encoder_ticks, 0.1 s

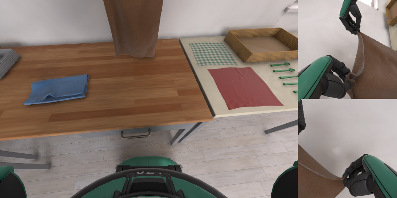R joints 121 25 -91 63 71 -38 34, 751 -64 1266, 58 19 -79, 75 25 61, 0, tips 14 48 121, 20 60 126, 4 51 122, -13 52 122, -27 54 109. L joints 112 33 -70 63 86 -52 -30, 725 141 1261, 62 0 -78, -50 77 -39, 0, tips 17 -44 122, 22 -60 125, 4 -58 125, -13 -54 122, -27 -55 110. Torso joints 229. Base. Head 0 49. Camera 137 0 1266, 55 0 -84, 0 -100 0
3429,2334,1007,2763,2854,1610,2431,0,14,48,121,20,60,126,4,51,122,-13,52,122,-27,54,109,3322,2420,1251,2763,3029,1451,1708,0,17,-44,122,22,-60,125,4,-58,125,-13,-54,122,-27,-55,110,229,0,0,2048,2048,2602

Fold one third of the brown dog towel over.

3422,2373,1003,2819,2832,1609,2460,0,19,70,108,20,39,118,5,49,121,-13,52,122,-27,54,109,3311,2436,1244,2809,3012,1453,1747,0,19,-69,109,20,-41,118,4,-50,122,-13,-54,122,-27,-56,110,229,0,0,2048,2046,2601
